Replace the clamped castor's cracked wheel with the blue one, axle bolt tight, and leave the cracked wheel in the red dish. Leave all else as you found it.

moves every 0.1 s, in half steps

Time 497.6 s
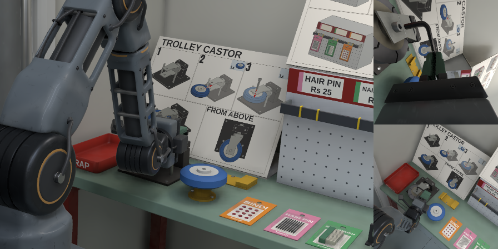C517 R504601572536504593501400504006e473520496

R506464503485500481500
R513462505471498467500
R518464505463498455500
R521468508457496449500
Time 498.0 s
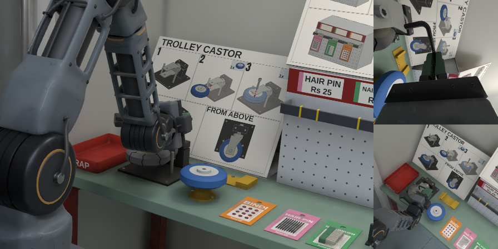C517 R507593573537513592479405522006e470514489

R520472506456494451500
R520474506453490451500
R520476506453488451500
R520482506453486454500
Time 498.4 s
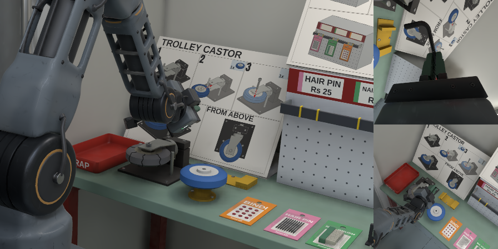C517 R511588575538529588445430547006e467509482

R521486505453484454500
R522488506452482455500
R521494505452480458500
R520500506449476460500
